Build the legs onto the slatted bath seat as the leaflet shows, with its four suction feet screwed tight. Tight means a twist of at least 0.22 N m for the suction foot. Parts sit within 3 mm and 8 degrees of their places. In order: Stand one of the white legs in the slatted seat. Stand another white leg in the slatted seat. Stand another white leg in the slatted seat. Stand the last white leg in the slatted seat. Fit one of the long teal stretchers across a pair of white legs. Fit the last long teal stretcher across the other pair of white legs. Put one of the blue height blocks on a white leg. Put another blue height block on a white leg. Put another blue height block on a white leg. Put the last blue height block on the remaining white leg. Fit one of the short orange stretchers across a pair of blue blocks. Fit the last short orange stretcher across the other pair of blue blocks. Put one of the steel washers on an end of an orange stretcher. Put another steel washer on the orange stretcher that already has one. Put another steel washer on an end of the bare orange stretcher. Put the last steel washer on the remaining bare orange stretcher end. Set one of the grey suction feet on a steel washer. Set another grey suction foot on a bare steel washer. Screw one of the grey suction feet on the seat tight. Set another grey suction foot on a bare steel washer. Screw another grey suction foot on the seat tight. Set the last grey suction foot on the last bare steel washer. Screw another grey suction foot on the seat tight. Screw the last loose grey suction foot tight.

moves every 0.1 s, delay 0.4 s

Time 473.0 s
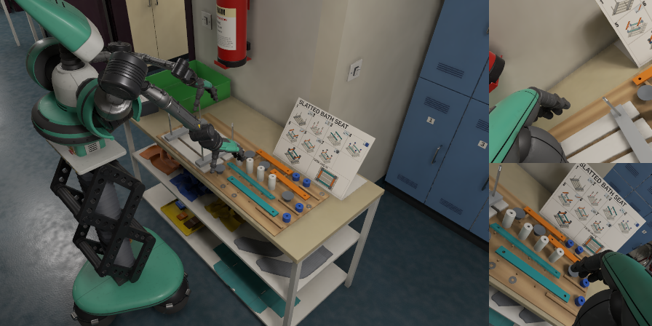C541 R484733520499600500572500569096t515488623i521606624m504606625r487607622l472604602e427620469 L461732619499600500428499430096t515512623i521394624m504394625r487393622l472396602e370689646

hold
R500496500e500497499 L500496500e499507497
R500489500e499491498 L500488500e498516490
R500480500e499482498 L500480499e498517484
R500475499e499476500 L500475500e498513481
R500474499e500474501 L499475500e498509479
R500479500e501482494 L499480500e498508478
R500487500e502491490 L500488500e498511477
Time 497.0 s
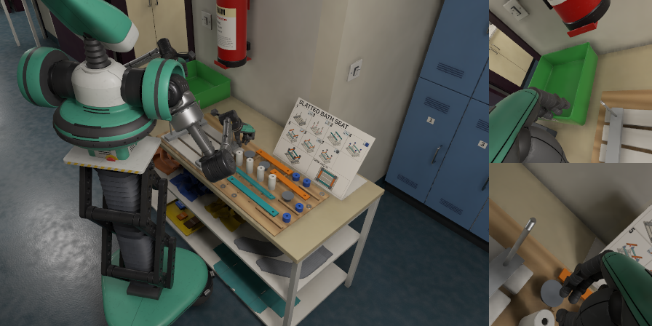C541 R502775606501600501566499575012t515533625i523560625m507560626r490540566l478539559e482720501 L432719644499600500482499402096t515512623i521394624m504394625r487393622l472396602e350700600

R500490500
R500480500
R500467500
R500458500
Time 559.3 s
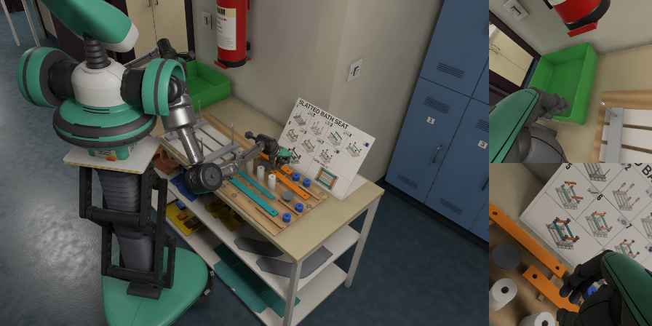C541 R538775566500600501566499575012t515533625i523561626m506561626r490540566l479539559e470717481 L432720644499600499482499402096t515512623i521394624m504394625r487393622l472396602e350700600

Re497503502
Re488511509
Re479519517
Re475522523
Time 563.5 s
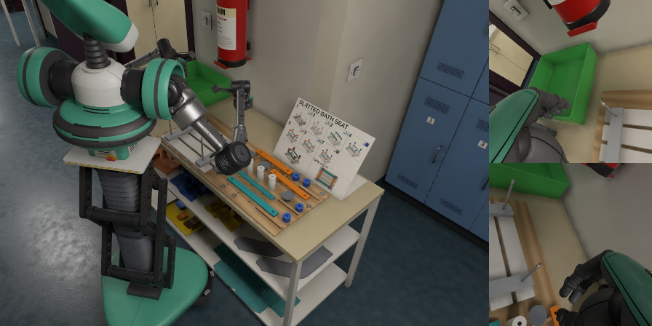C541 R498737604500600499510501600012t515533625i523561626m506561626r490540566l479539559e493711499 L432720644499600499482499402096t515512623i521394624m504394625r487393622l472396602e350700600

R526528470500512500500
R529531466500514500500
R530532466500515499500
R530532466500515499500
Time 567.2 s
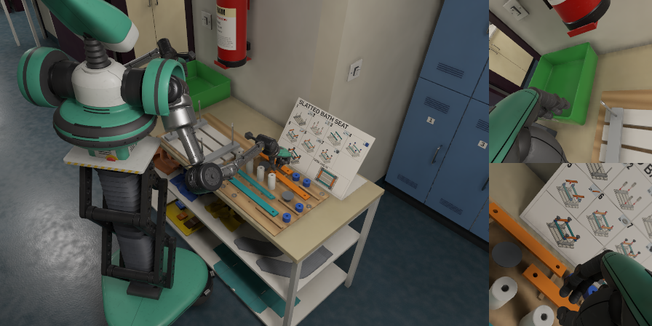C541 R537775566501600500566500576011t516535624i523561626m506561626r490540566l479539559e470717481 L432719644499600499482499402096t515512623i521394624m504394625r487393622l472396602e350700600

hold
hold
hold
Re495504503
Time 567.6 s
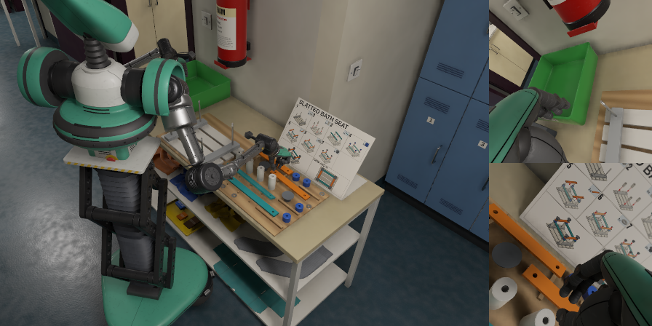C541 R538775566501600500566500576013t515533625i523561626m506561626r490540566l479539559e470717481 L432719644499600499482499402096t515512623i521394624m504394625r487393622l472396602e350700600

Re485513511
Re477520519
R499500501e474522523
R499500501e475520526
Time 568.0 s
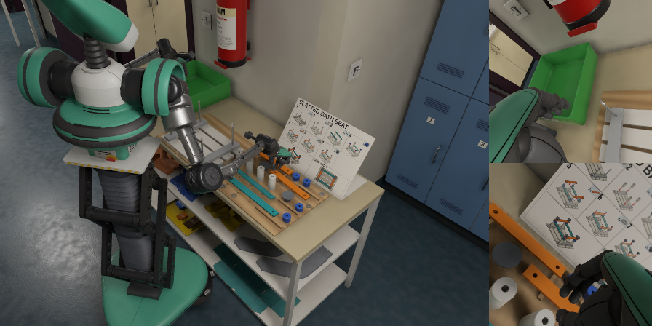C541 R538775565501600500565500576013t515533625i523561626m506561626r490540566l479539559e470717481 L432719644499600500482499402096t515512623i521394624m504394625r487393622l472396602e350700600

R499500501e482514519
Re492506509
hold
hold
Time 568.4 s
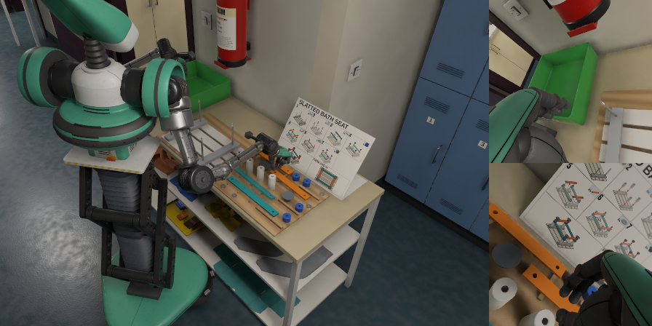C541 R538775566501600500566500575013t515533625i523561626m506561626r490540566l479539559e460725490 L432720644499600499482499402096t515512623i521394624m504394625r487393622l472396602e350700600

R500490499e505496494
R500480500e508494491
R500467500e509494492
R500458500e509496496
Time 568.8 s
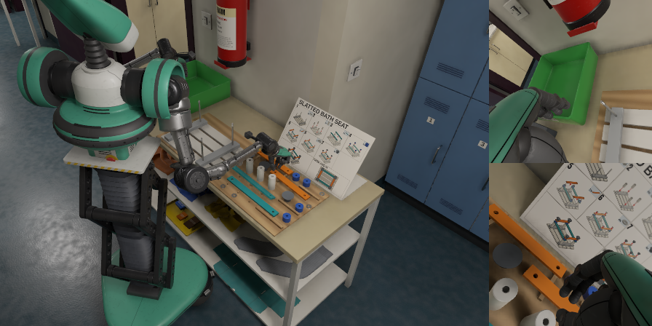C541 R538775566501600500566500575013t515533625i523561626m506561626r490540566l479539559e458727493 L432719644499600499482499402096t515512623i521394624m504394625r487393622l472396602e350700600

R500451500
R501450500
R500450501
R500453501
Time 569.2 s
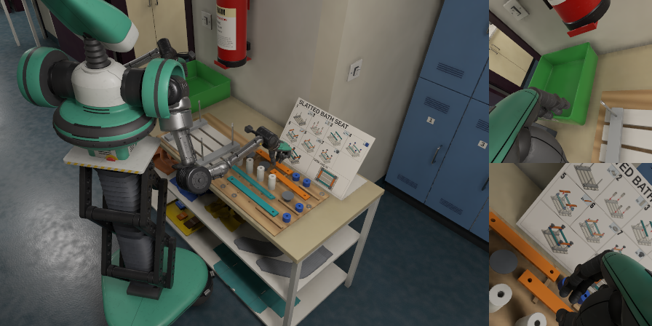C541 R538765565501600500566499575013t515533625i523561626m506561626r490540566l479539559e460725490 L432719644499600499482499402096t515512623i521394624m504394625r487393622l472396602e350700600

R500462500
R501472500
R500485500
hold
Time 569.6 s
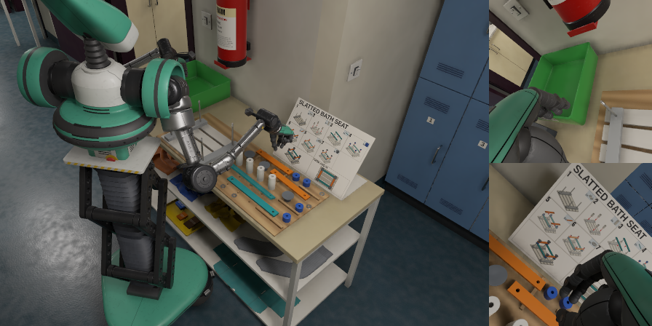C541 R537745566501600500566499575013t515533625i523561626m506561626r490540566l479539559e466723489 L432719644499600499482499402096t515512623i521394624m504394625r487393622l472396602e350700600

hold
R500500500
R500500501500499500500
R497499507501497500500
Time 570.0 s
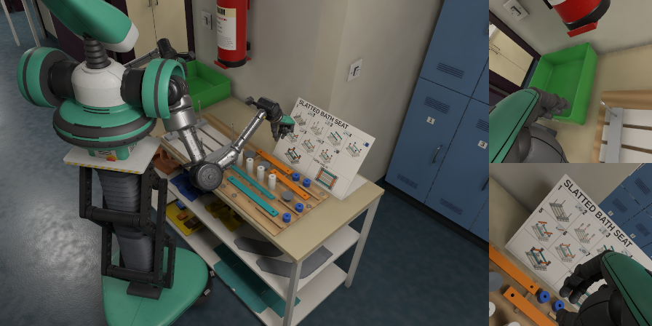C541 R537736565501600499566500575013t515533625i523561626m506561626r490540566l479539559e471722490 L432719644499600499482499402096t515512623i521394624m504394625r487393622l472396602e350700600

R489496522501493499500e509497503
R477493542502487499500e518494506
R463493558503480499500e526490510
R451495564502476499500e530488513
R441498561501474500500e532485514
R437503549500475501500e531484513
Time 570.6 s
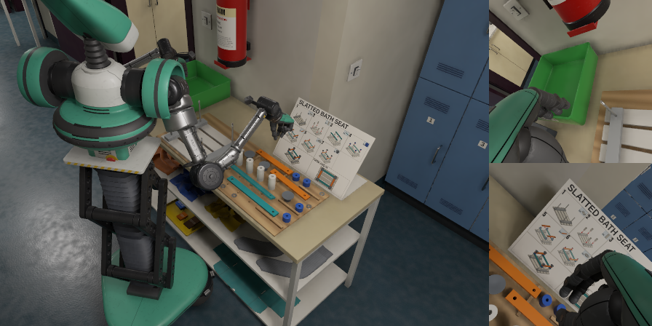C541 R536735569501600500562499578013t515533625i523561626m506561626r490540566l479539559e472721491 L432719644499600500482499402096t515512623i521394624m504394625r487393622l472396602e350700600

R442507534499478502500e526485511
R453508521498483502500e519488509
R470506511499489501500e511491505
R486503504500495501500
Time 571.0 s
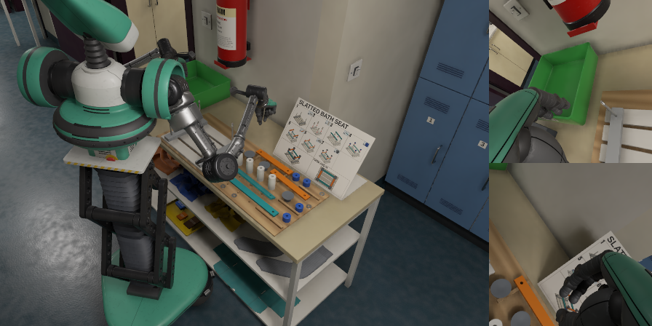C541 R518733594502600502535497594013t515533625i523561626m506561626r490540566l479539559e484716495 L432719644499600500482499402096t515512623i521394624m504394625r487393622l472396602e350700600

R496501500
hold
hold
R506506493500503500500
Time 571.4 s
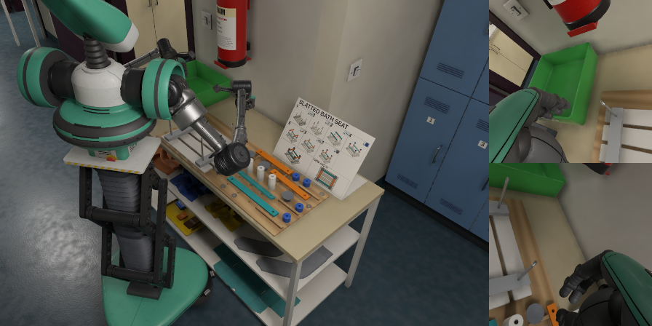C541 R499736604501600500511500599013t515533625i523561626m506561626r490540566l479539559e493711499 L432719644499600500482499402096t515512623i521394624m504394625r487393622l472396602e350700600

R513513486500506500500
R520522476500510500500
R526528470500512500500
R529532466500514500500
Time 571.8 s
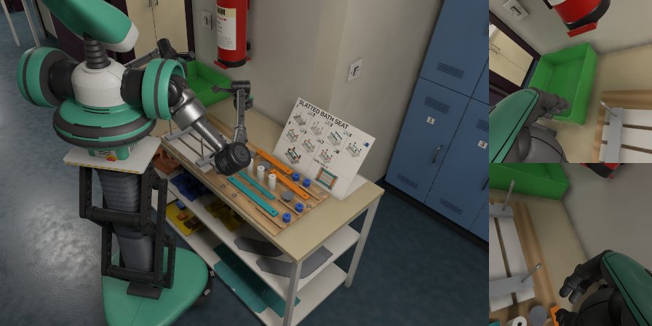C541 R498737604500600500510500600013t515533625i523561626m506561626r490540566l479539559e492711498 L432719644499600499482499402096t515512623i521394624m504394625r487393622l472396602e350700600

R530532466500515499500
R530533466500515499500
R530533466500514499500
R530533465500514499500
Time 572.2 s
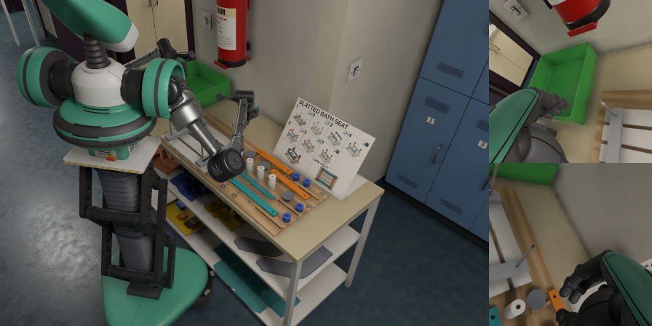C541 R507746594499600500524500597013t515533625i523561626m506561626r490540566l479539559e483713488 L432719644499600499482499402096t515512623i521394624m504394625r487393622l472396602e350700600

R530532465499514499500
R530531466500515500500
R528530468500514500500
R524525473500512499500
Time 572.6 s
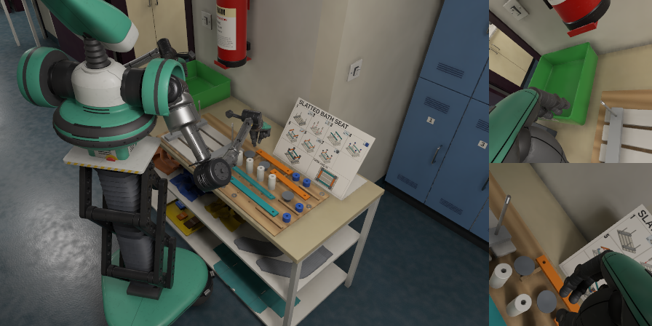C541 R517758582500600501541500591013t515533625i523561626m506561626r490540566l479539559e476714481 L432719644499600499482499402096t515512623i521394624m504394625r487393622l472396602e350700600

R517519481500508499500
R509510490500505499500
hold
hold
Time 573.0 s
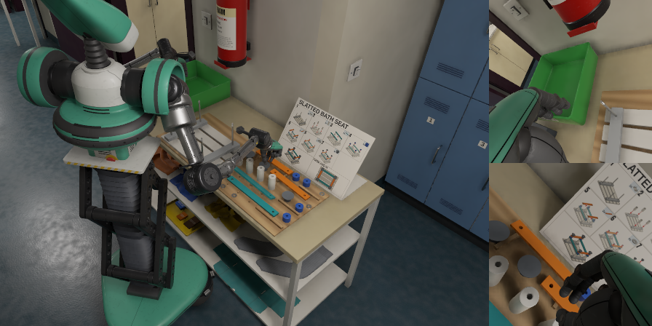C541 R529771568500600501559500581013t515533625i523561626m506561626r490540566l479539559e469715478 L432719644499600499482499402096t515512623i521394624m504394625r487393622l472396602e350700600

hold
R500509501
R500517501499499501500
R499519500
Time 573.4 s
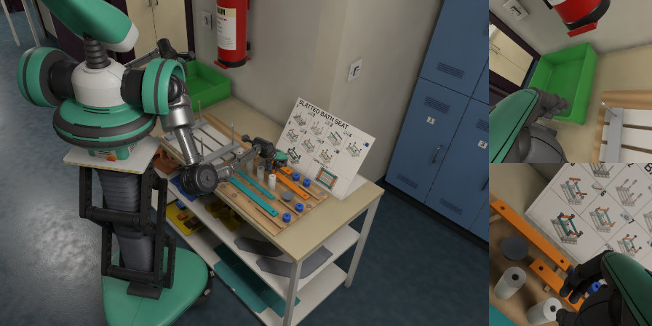C541 R534776562501600500565499576013t515533625i523561626m506561626r490540566l479539559e467716478 L432719644499600499482499402096t515512623i521394624m504394625r487393622l472396602e350700600

R499514500
R500508500
R500503500
R503502503
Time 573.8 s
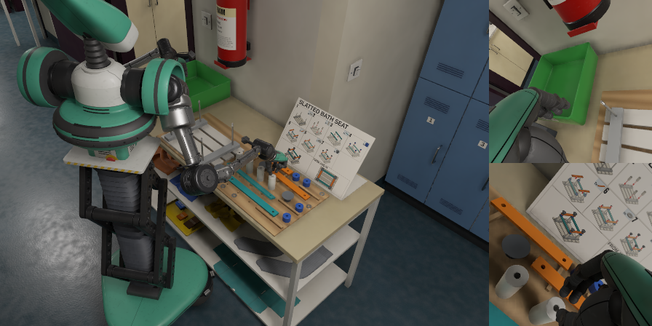C541 R534780563500600500565500576013t515533625i523561626m506561626r490540566l479539559e467717479 L432719644499600500482499402096t515512623i521394624m504394625r487393622l472396602e350700600

R507502506
R510502508
R509503508t500502499
R506504506t500504499
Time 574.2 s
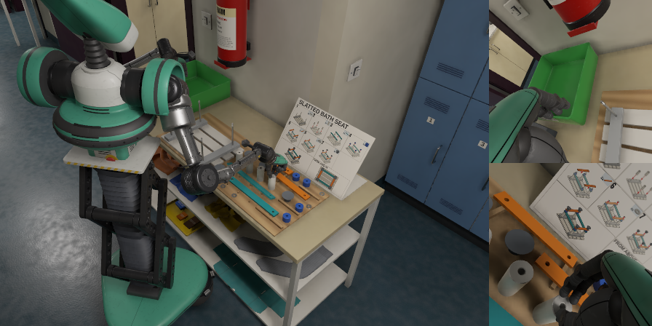C541 R534783563500600500565500576012t515533625i523561626m506559625r490540566l479539559e467717480 L432719644499600500482499402096t515512623i521394624m504394625r487393622l472396602e350700600

R503504502t501506499
R500497500t502507499
R499489499t502508499
R499482500
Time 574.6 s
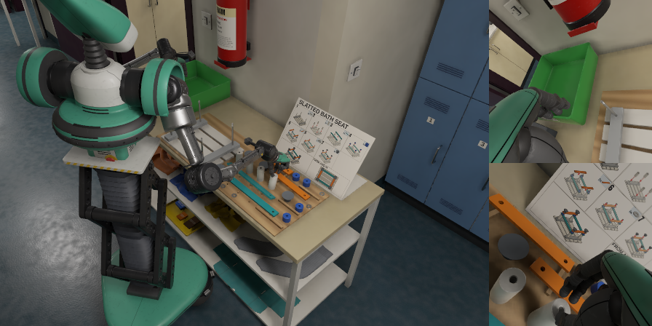C541 R538782566500600499565500576017t514528625i523561626m506561626r490540566l479539559e471718483 L431719644499600500482500402096t515512623i521394624m504394625r487393622l472396602e350700600

R499479499t500499500
R499485499
hold
hold
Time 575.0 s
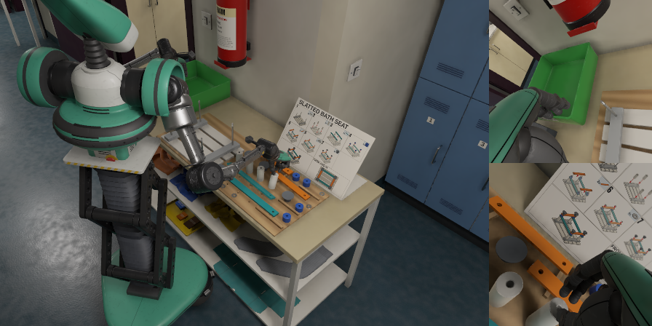C541 R538779566500600499565501576011t515535624i523561626m506561626r490540566l479539559e471717482 L432720644499600499482499402096t515512623i521394624m504394625r487393622l472396602e350700600

hold
hold
hold
hold
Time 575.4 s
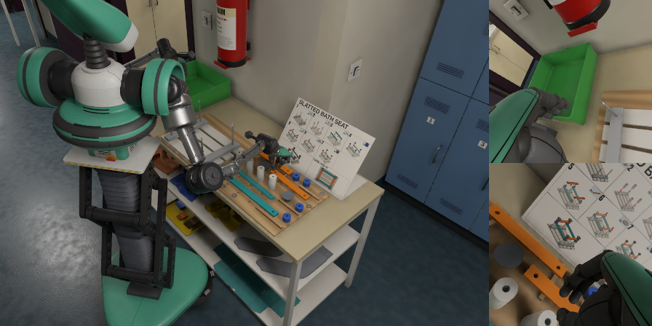C541 R537775566500600500565500576012t515534624i523561626m506561626r490540566l479539559e471716481 L432719644499600500482499402096t515512623i521394624m504394625r487393622l472396602e350700600

hold
Re496503502
Re487512509
Re478520517
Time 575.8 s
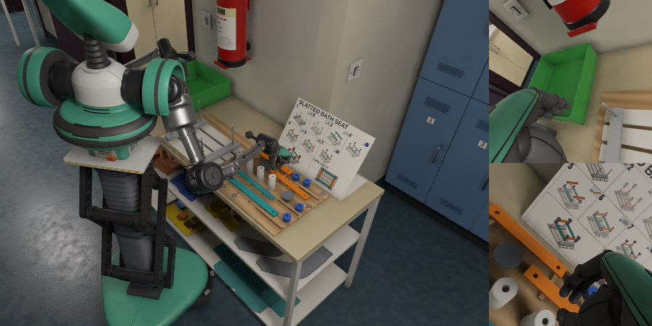C541 R537775566500600500565500576012t515533624i523561626m506561626r490540566l479539559e471716481 L432719644499600499482499402096t515512623i521394624m504394625r487393622l472396602e350700600

R499500501e474522523
Re474521525
R499500501e481515521
Re490508511
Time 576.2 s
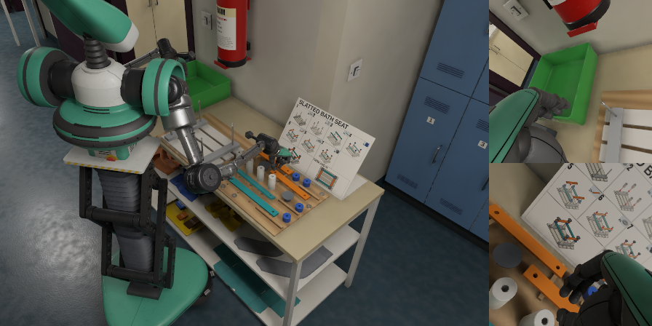C541 R538775566500600500565500576012t515533624i523561626m506561626r490540566l479539559e466720484 L432720644499600499482499402096t515512623i521394624m504394625r487393622l472396602e350700600

hold
hold
hold
R500498500
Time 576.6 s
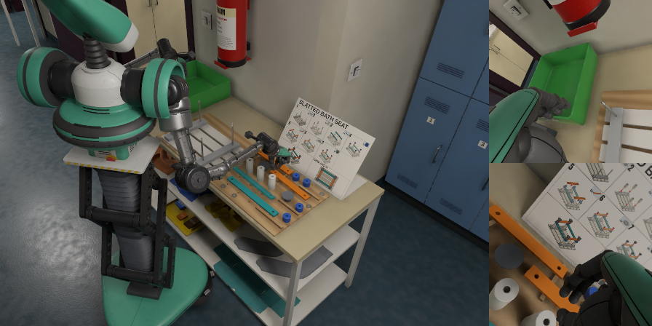C541 R537775566500600500565500576012t515533624i523561626m506561626r490540566l479539559e459727492 L432720644499600499482499402096t515512623i521394624m504394625r487393622l472396602e350700600

R500490500e505496494
R500480500e507494491
R500468500
R500458499
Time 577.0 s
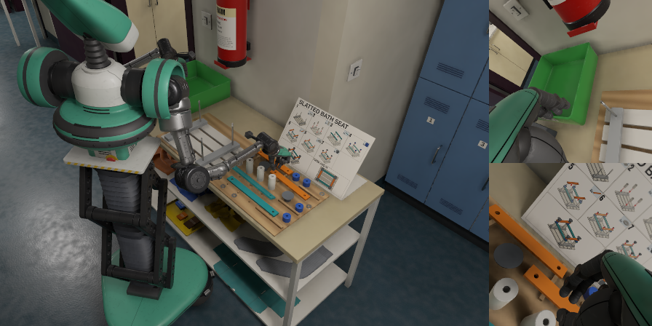C541 R537775566500600499565500576012t515533624i523561626m506561626r490540566l479539559e459727493 L432719644499600500482499402096t515512623i521394624m504394625r487393622l472396602e350700600

R501452500
R501450500
R500451500
R500453500
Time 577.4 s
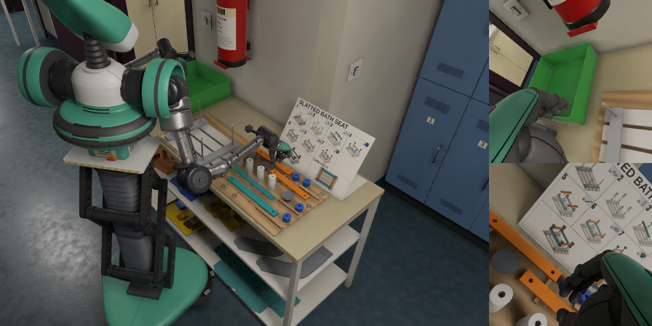C541 R537763566500600500565500576012t515533624i523561626m506561626r490540566l479539559e462724489 L432719644499600500482499402096t515512623i521394624m504394625r487393622l472396602e350700600

R501462500
R500472500
R500485500
hold
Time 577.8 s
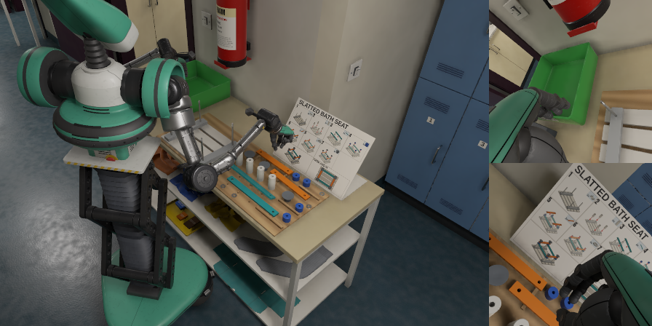C541 R537745565501600499565500576012t515533624i523561626m506561626r490540566l479539559e466723489 L432720644499600499482499402096t515512623i521394624m504394625r487393622l472396602e350700600

hold
hold
hold
R499500501
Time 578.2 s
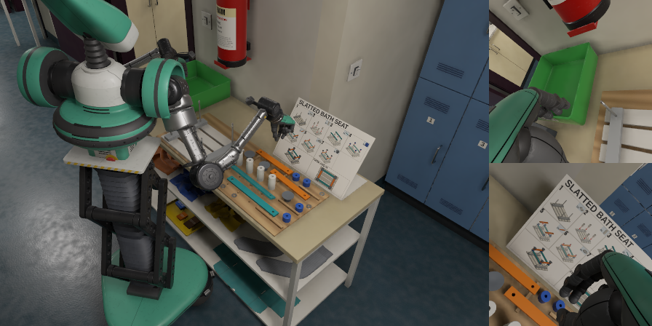C541 R537736565500600499565500576012t515533624i523561626m506561626r490540566l479539559e471721490 L432719644499600499482499402096t515512623i521394624m504394625r487393622l472396602e350700600

R497499507501498500500
R489496522501493499500e508498504
R478494541502487499500e517495507
R464493557503481498500e525491510
R452495563502476499500e530489512
R442498560501474500500e531486514
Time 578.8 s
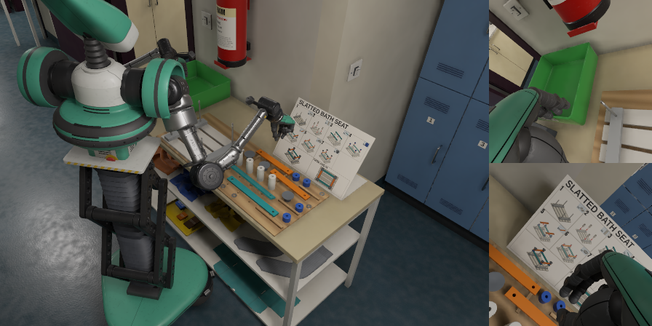C541 R537736566500600500564500577012t515533624i523561626m506561626r490540566l479539559e471721490 L432719644499600500482499402096t515512623i521394624m504394625r487393622l472396602e350700600

R438502549500475501500e529484513
R442506535499479501500e525485511
R453508522499483501500e519487508
R468507511499489501500e512492505
